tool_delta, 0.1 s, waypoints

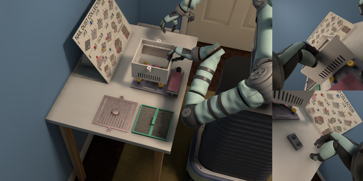R 180 1069 1261, 0 100 0, -100 0 -2, 30, tips 13 18 104, 20 60 105, 5 60 105. L 172 1001 973, -45 88 13, 83 47 -28, 0, tips 13 -37 101, 19 -46 105, 5 -46 104. Base. Camera 1166, 1 78 62, 100 -1 0

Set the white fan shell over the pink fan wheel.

R500500500500500501499t500500500i500500500m500500500 L501516531500500499500t506463471i495527482m498525480 B500500500
